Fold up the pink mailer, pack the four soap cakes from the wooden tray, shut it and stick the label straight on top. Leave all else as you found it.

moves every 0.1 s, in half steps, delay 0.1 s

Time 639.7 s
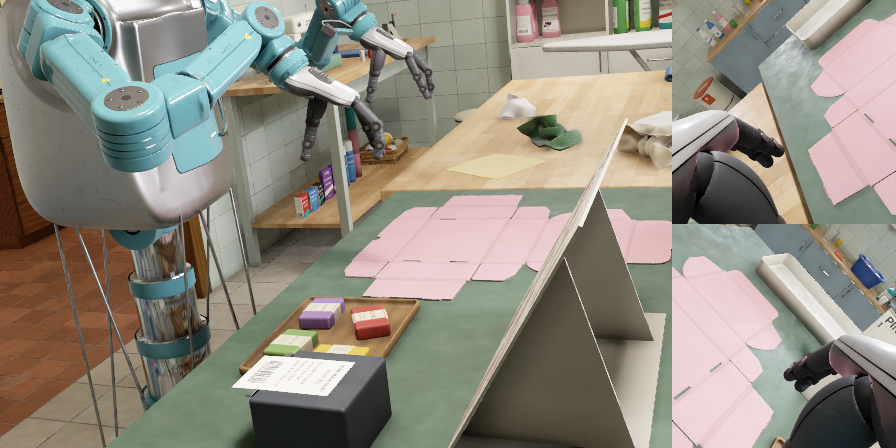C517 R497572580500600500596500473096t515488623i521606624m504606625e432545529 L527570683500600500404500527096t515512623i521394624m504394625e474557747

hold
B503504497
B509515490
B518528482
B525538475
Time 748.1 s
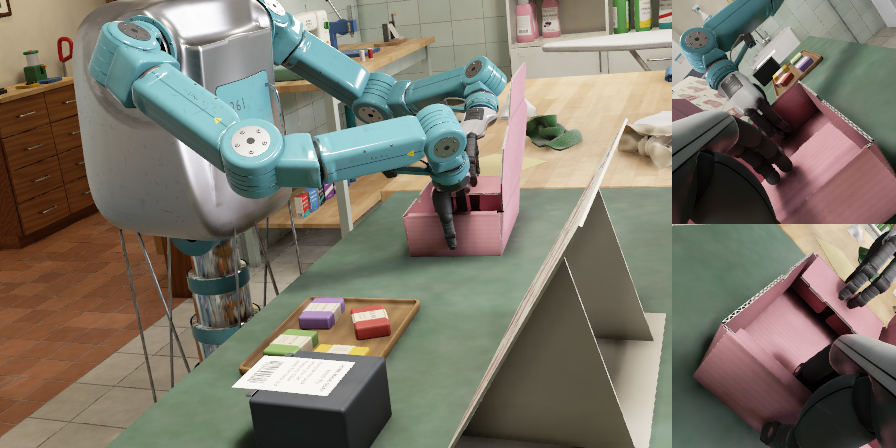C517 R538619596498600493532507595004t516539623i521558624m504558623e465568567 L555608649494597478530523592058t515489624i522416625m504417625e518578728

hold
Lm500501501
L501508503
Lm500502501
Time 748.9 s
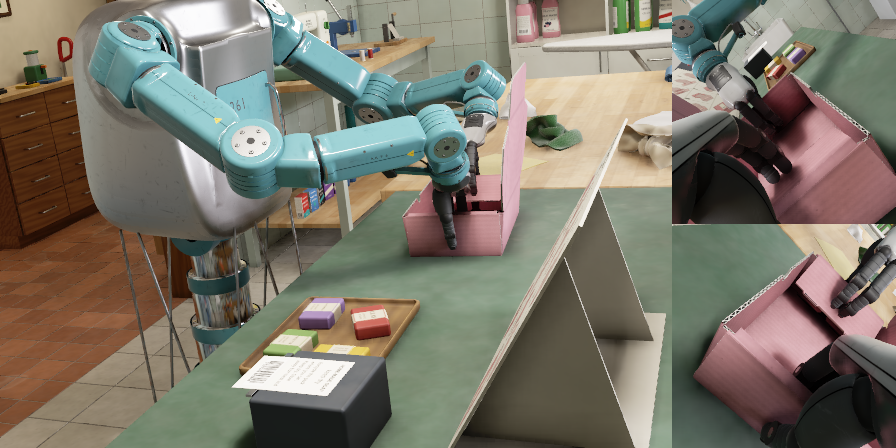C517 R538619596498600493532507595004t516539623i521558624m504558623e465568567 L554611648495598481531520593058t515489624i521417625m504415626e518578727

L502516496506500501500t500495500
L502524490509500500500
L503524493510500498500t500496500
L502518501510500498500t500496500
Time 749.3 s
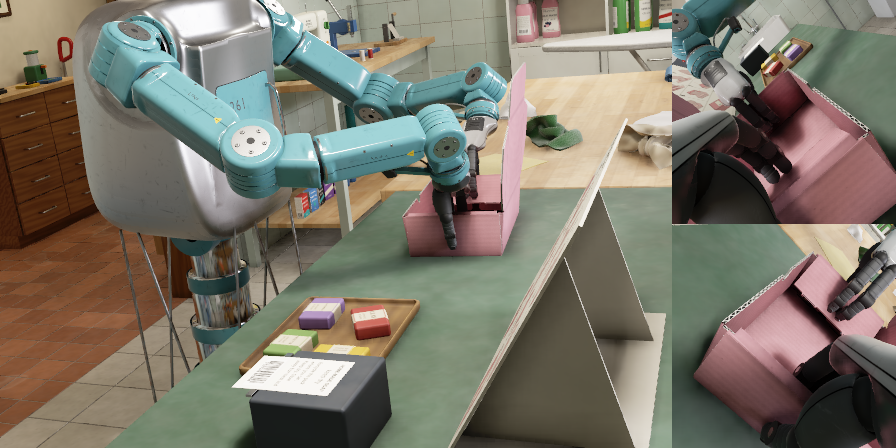C517 R538619596498600493532507595004t516539623i521558624m504558623e465568567 L554613647495599484531517594055t515486624i521417625m504416626e518578725

L503512503511500496500t500494499i500505500m500502499
L505510504511500496500
L502508505510500498500t500495499i500506500m500503499
L502508505510500498500m500503500
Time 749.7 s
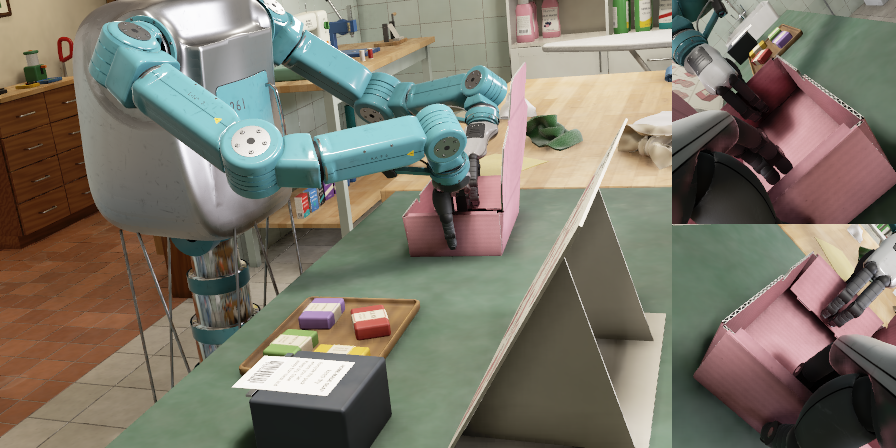C517 R538619596498600493532507595004t516539623i521558624m504558623e465568567 L555616647497600491531510594048t516482624i521419625m504417625e519577724

L502508505508500497500t500496500i500504500m500503500
L502508505505500498500i500504500m500503500
L504508506t500497500i500504500
L504508506t500497500i500504500m500502500
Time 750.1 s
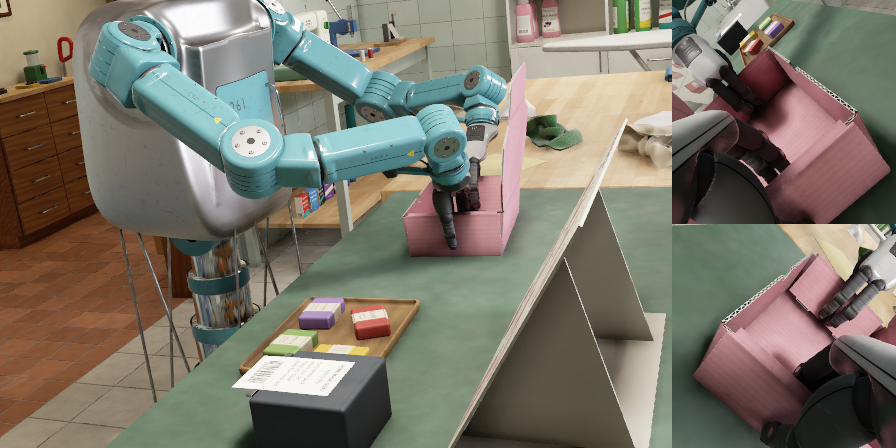C517 R538619596498600493532507595004t516539623i521558624m504558623e465568567 L555617648499600496531504595041t516478624i521422625m504421625e519577724

L503504508t500497500i500504500m500502500
L503502508497500501500t500497500i500504500m500503500
L504500506495500502500i500505499
L503500503t500498500m500503500
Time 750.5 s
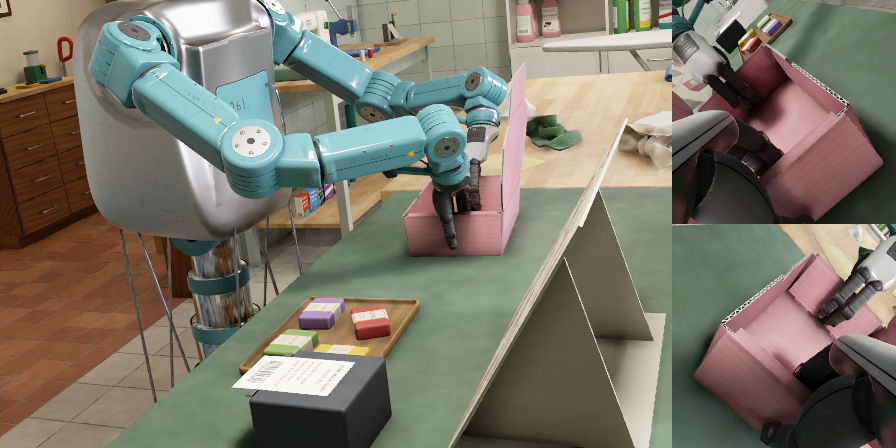C517 R538619596498600493532507595004t516539623i521558624m504558623e465568567 L556618650499600496532504595036t516475624i521424626m504423625e519577725

Lt500498500i500505499
R500500500500500500500 Lt500498500i500505500m500502500
Lt500498500m500502500
Rt502518492i499486494 L500500500t500498500i500505500m500503500
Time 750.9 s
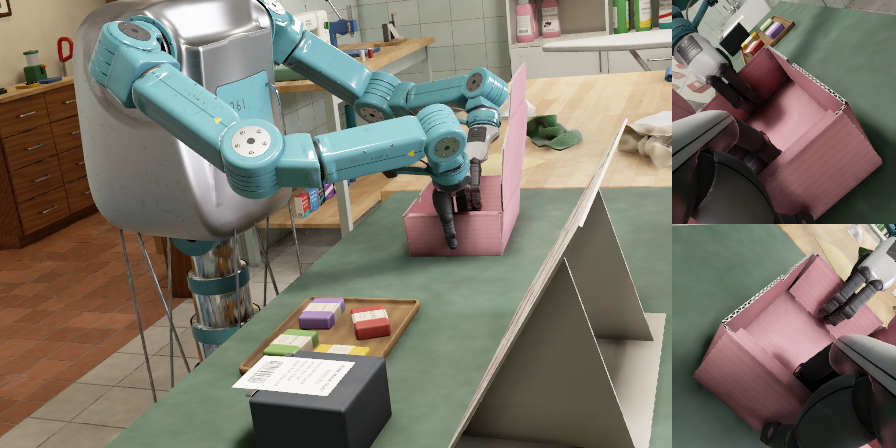C517 R538619596498600493532507595004t516539623i521558624m504558623e465568567 L556618650498600494531506595032t516473624i521426625m504425625e519577725

Lt500497499i500505499m500503500
Lt500496499i500506499m500503500
Lt500495499i500507499m500503500
Lt500495499i500507499m500503499
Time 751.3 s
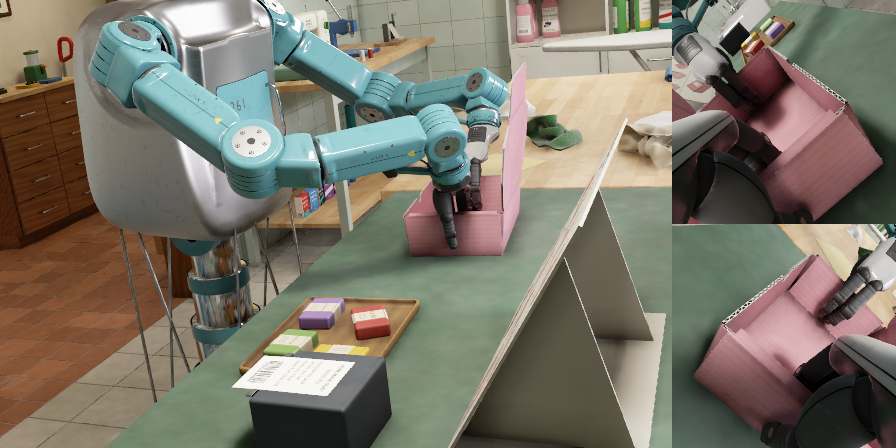C517 R538619596498600493532507595004t515539623i520558624m504558623e465568567 L556618650498600494531506595027t516470623i521429625m504428625e519577725

Lt500493499i500507499m500503499
Lt500492498i500507498m500503499
Lt500491498i499507499m500503500
Rt503520492i500485494m501493497 Lt501490497i499508498m500504499
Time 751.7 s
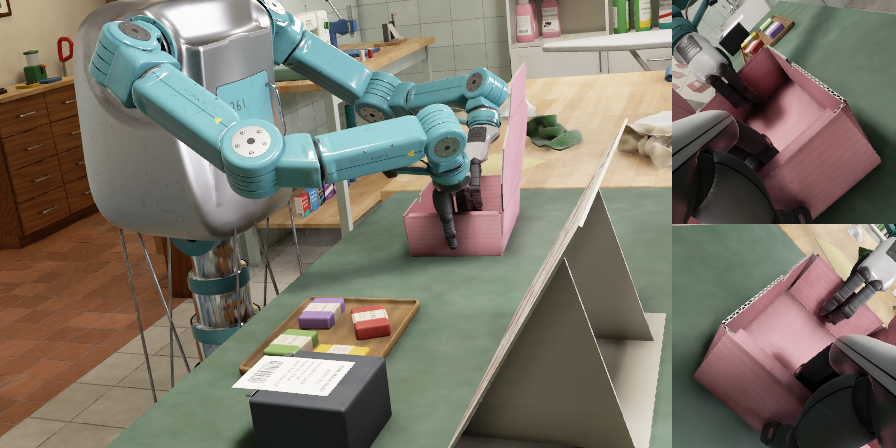C517 R538619596498600493532507595004t515539623i520558624m504558623e465568567 L556618650498600494531506595021t516468623i521432625m504431624e519577725

Lt501490497
Lt501488496i500508498m500503499
Lm500503500
Lt501488496i500507498
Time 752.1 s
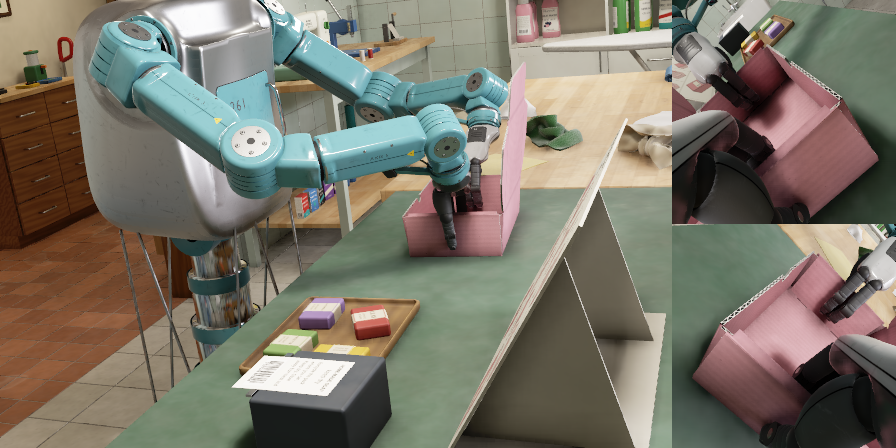C517 R538619596498600493532507595004t516538623i520556624m505557622e465568567 L556618650498600494531506595014t516465622i521436624m504435623e519577725

Lt501487496i500508498m500503500
Lt502486495i500509497m500503499
R502504501 L502498501497500501500t502484495i499510497m500504499
R500506500 L502498505493500501500t502483494i499510497
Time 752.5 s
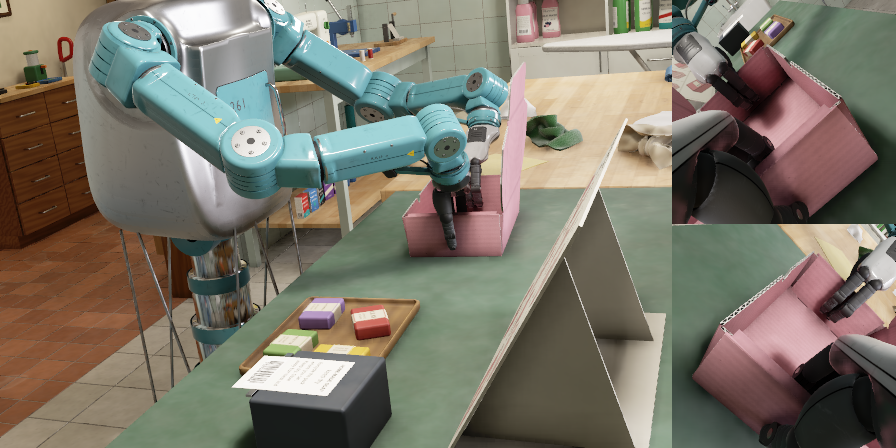C517 R538619596498600493532507595004t516538623i520556624m505557622e465568567 L556618650498600494531506595012t516464622i521437624m504436624e519577725

L503500508490500502500t502483494i499511497m500504499
L503500508488500503500t502483493i500512496m500505498
L504498506487500505500t502484494i500513496m500506498
L504498506487500505500t502484493i500514495m500507497
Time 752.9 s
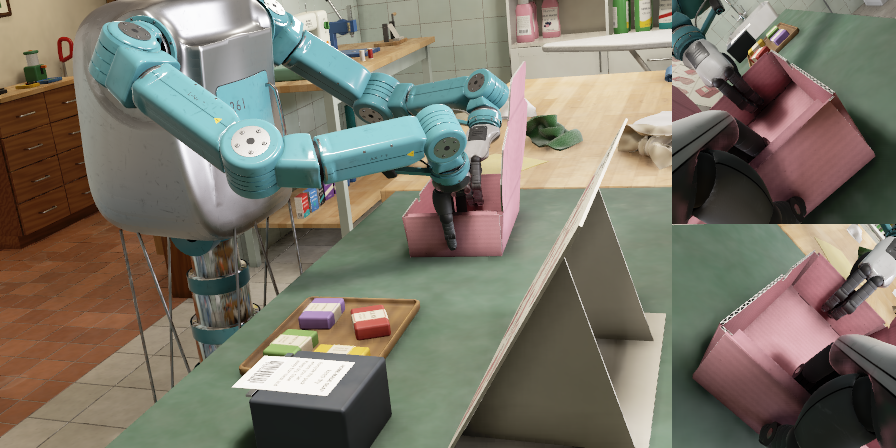C517 R538619596498600493532507595004t516538623i521556624m505557622e465568567 L556618652496599488531513594006t516459621i521439624m504438624e518578727

Rm500495498 L503500503489500504500t502484494i499514495m500506499
L501500503497500501500i499515494m501506498
R500506500 L500502496515500496500m501507498
L501502492531500489500
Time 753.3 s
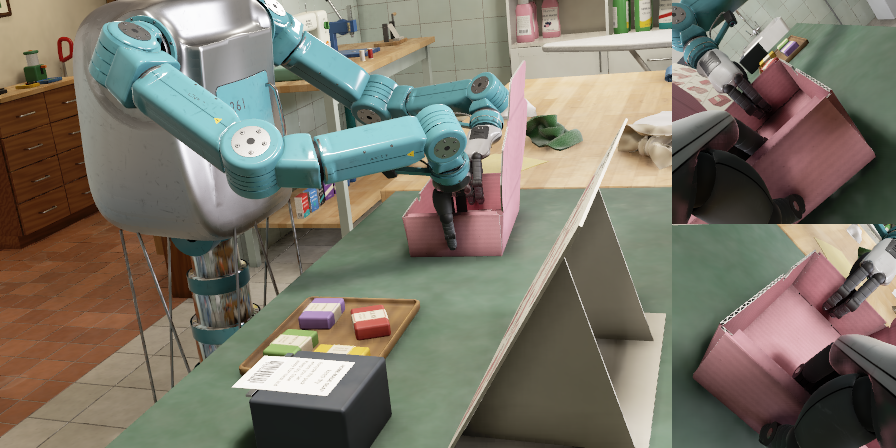C517 R538619596498600494532507595004t516538623i521556624m505557623e465568567 L557618652494598481531520593004t516458622i521439624m504438624e517579728

L500498489533500488500t502483492i499516494m500508497
L499498493526500491500
L501500498502500501500
L501502503477500508500t502480491i499514495
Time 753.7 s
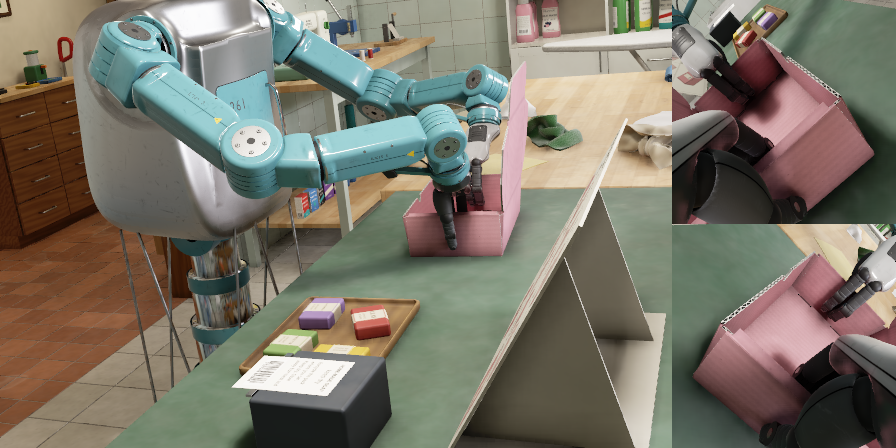C517 R538619596498600494532507595004t516538623i521556624m505557623e465568567 L557618651501600502531498595004t516460622i522441624m504440624e520576724

L501502507467500512500
L502502505469500511500
L502504501492500503500
L500506496518500493500
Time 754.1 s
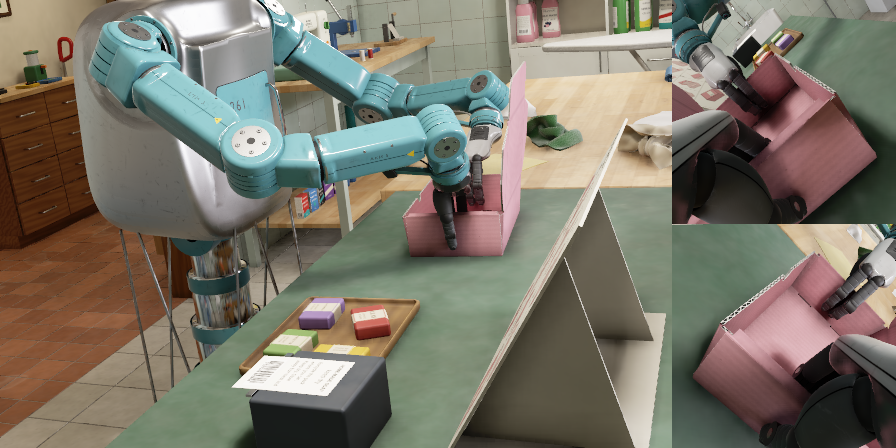C517 R538619596498600493532507595004t516538623i521556624m505557623e465568567 L557618652494598483531518593004t516459622i522441625m504440624e517579727

L499508493531500489500
L497514492533500490500
L499518493531500489500
L498522495528500490500
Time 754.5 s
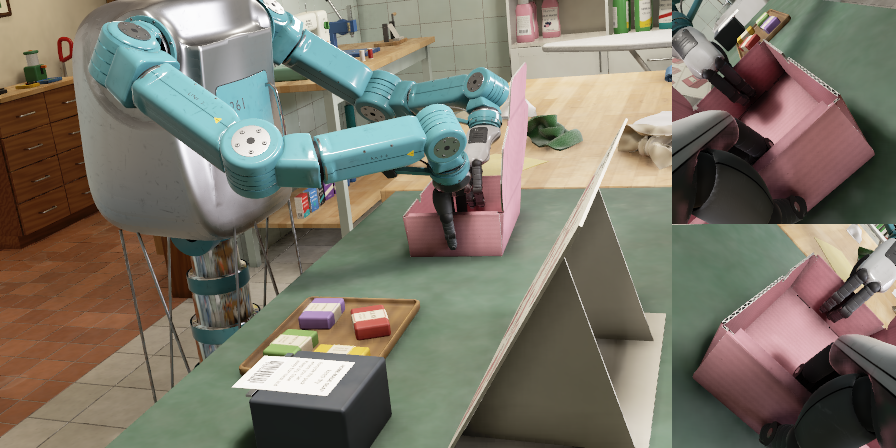C517 R538619596498600493532507595004t516538623i521556624m505557623e465568567 L557619651500600500531500595004t516460622i522441624m504441624e520576724

L499522497520500493500
L500522500512500498500
L501512503498500504500
L502504505489500506500
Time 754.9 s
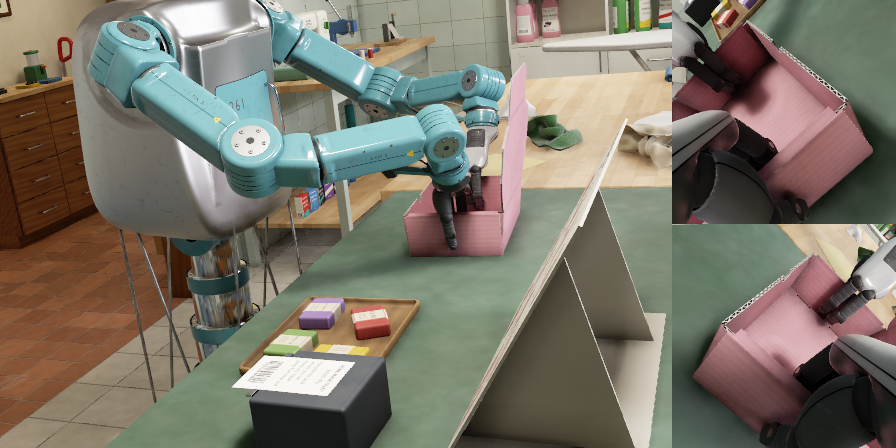C517 R538619596499600493532507595004t516538623i520557624m505557623e465568567 L557619651505599513531486594004t516461623i522443624m504442623e521574721

L502504505489500504500
L501504503495500502500
hold
hold
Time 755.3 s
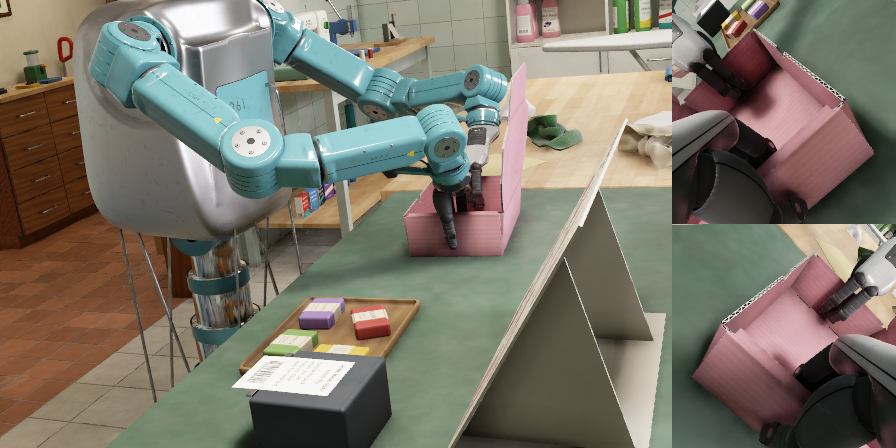C517 R538619596498600494532507595004t516538623i520557624m505557623e465568567 L557619651502600506532493595004t516461623i522442624m504442623e521575723

R502504501502500501500t501511496i500493497m500497499 L501504498500500500500t501489496i499507497m500502499
R506504502t500501500i500499500m500499500 L502504496497500501500t500501500i500501500m500501500
R506504502503500499500t500499500i500501500m500501500 Li500499500m500499500
Rt500499500i500502500m500502500 Lt500501500i500498500m500498500
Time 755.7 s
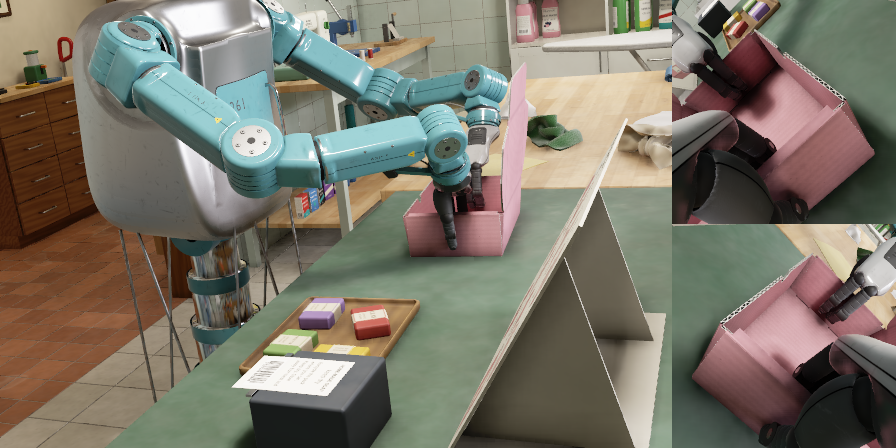C517 R539619596498600494532506595005t516537624i521557624m505557623e465568567 L557619651502600506532494595005t516462623i522442624m504442623e521575723

Rt500499499i500503500m500503500 Lt500500499i500497500m500497500
R502502501t500499499i500503500m500504500 Lt500501499i500497500m500497500
Rt499493500i500508501m500508501 Lt499508500i500493501m500494501
Rt499492500i500510501m499510502 L500500500t499510501
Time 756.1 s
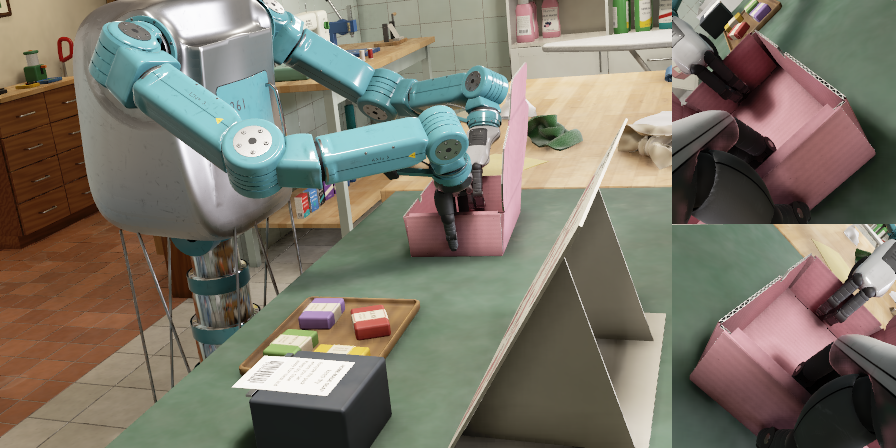C517 R539619597499600495532505595012t516533624i521560624m505560623e465568568 L557619651502600505532495595010t516465623i522439624m504439623e520576723

Rt499492501i500510501m499507502 Li499496501m500496502
Rt500497501i500507501 Lt500504501i499498500m500498501
Ri500503501m500501501 Lt500501501i499499500
Rt500501500i500498500 Lm500499500
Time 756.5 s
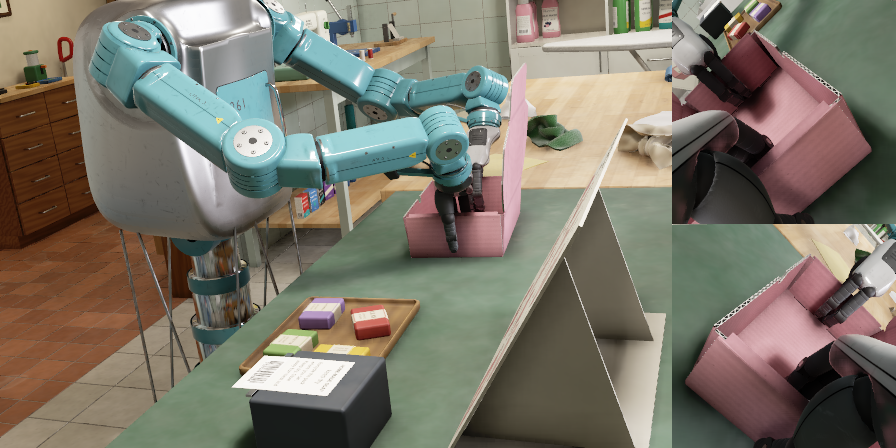C517 R539619597499600495532505595030t515525624i521571625m504570625e466568568 L557619651502600505532495595025t515474624i521434625m504434625e520576723

Ri500495500
R496500498
hold
Rt500501500
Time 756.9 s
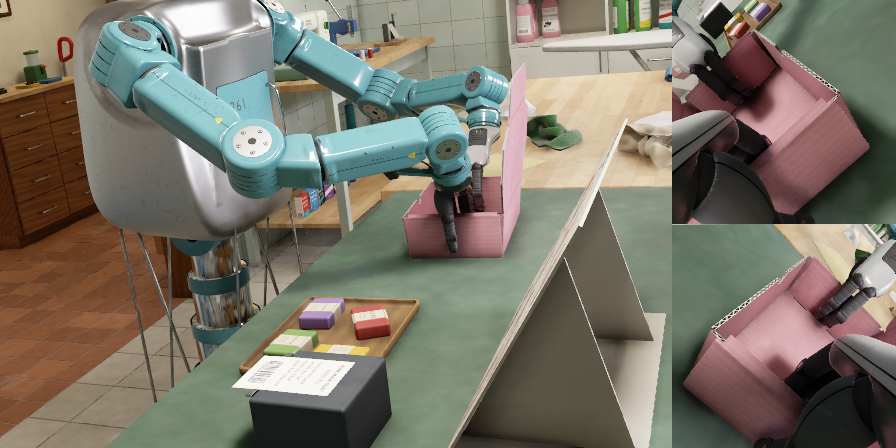C517 R539619596499600495532505595029t515526624i521569626m504570626e465568567 L557619651502600505532495595026t515474625i521433625m504433625e520576723

Rt500505499i500496499m500498499
Rt501508498i500494498m500497499
hold
Rt500505499i500496499
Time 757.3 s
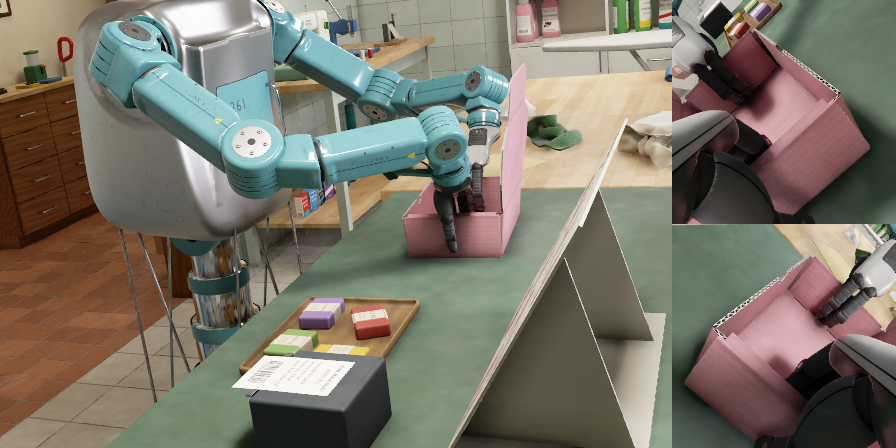C517 R539619596499600495532505595023t516529624i521567625m504568625e465568567 L557619651502600505532495595026t515474625i521433625m504433625e520576723

hold
Rt500502500
Ri500497500
R499498497507500499500t501510497i500492498m500497499
R496496494512500497500t502519493i500486496m500494498
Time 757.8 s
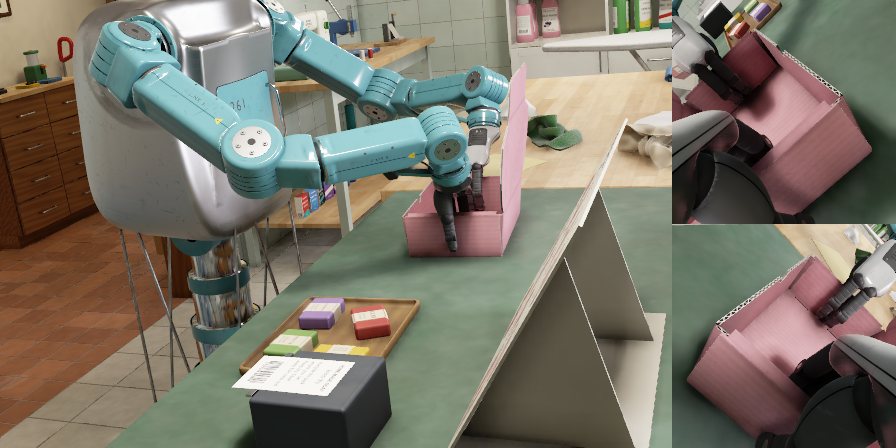C517 R539619596499600496532505595021t515530624i521566625m504567625e465568567 L557619651502600505532495595026t515474625i521433625m504433625e520576723

R497496492518500495500t502522492i499485495m500493498
R499494493521500492500i499487495m500494498
R498496495521500492500t501513496i499487495m500495499
R497496497520500493500i500486495
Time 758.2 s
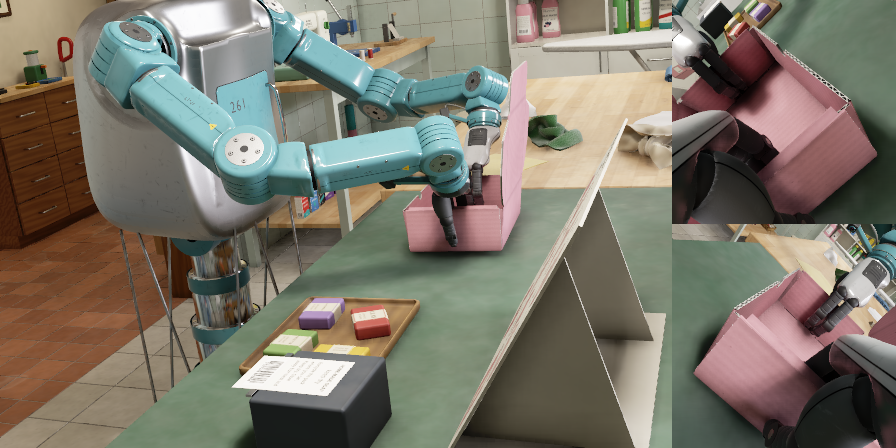C517 R539618596503600509532490594004t516541621i521560624m504561623e463570566 L557619651502600505532495595026t515474625i521433625m504433625e520576723

R499498497515500496500t501513495i500485495m500495499 L499500497
R499500497511500496500t501514495i499484494m500494498
R500500500507500499500i499483494m500493498 L500500496
R500500500503500499500 L500498496
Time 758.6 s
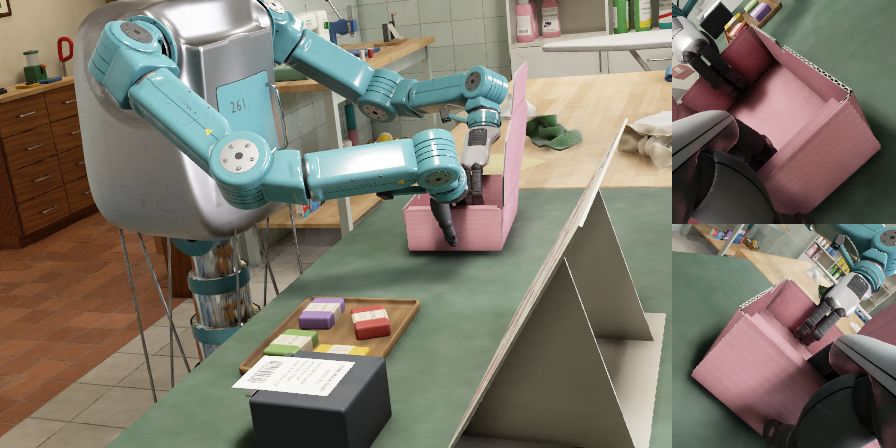C517 R538618595507598519531480593004t515541621i521559624m504561624e461572566 L557619650502600505532495595026t515474625i521433625m504433625e520576722

R502500501495500502500t502515494m501492497 L498498495
R500502500488500503500 L498500495
R500500500489500504500
R500500500495500502500
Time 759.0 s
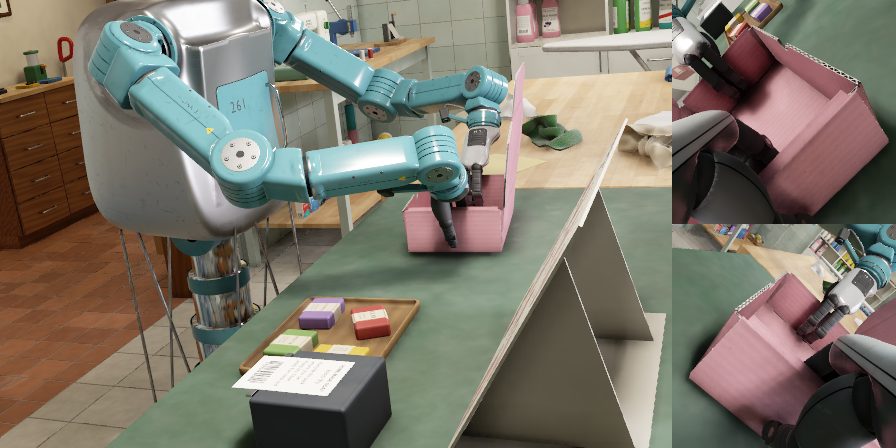C517 R538618595505599514532485594004t516540622i522558625m505560624e461571566 L557619649502600505532495595026t515474625i521433625m504433625e521575722

hold
hold
hold
hold
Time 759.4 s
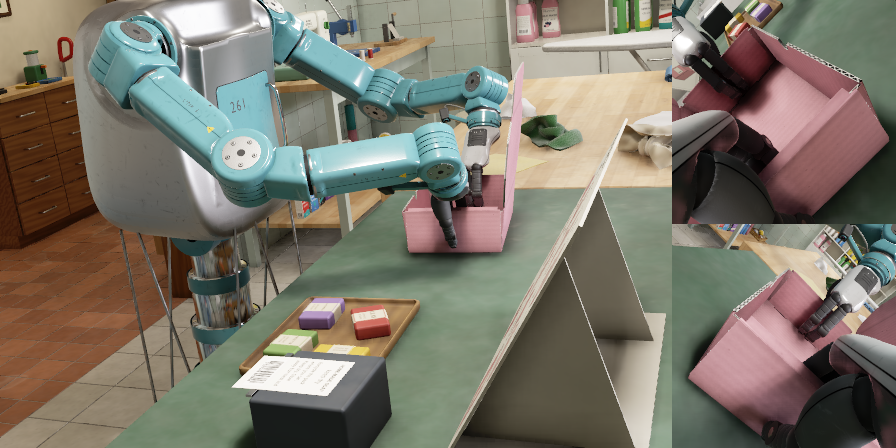C517 R538618595504599513532486594004t516540622i522558625m505560624e462571566 L557619649502600505532495595026t515474625i521433625m504433625e521575722

Rm500492496 L500498500
R499500502
hold
hold
hold
